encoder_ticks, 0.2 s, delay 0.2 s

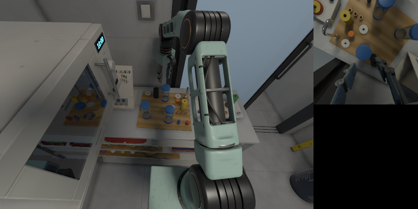R joints -8 49 6 69 -5 63 -31, 636 125 210, 0 0 -100, -71 71 0, 56. Torso joints 391. Base. Camera -6 139 760, 61 3 -79, 5 -100 0
1952,2602,2112,2828,1993,2766,1699,56,391,0,0,2048

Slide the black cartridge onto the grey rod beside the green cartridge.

1901,2693,2112,2782,1988,2719,1748,56,391,0,0,2048
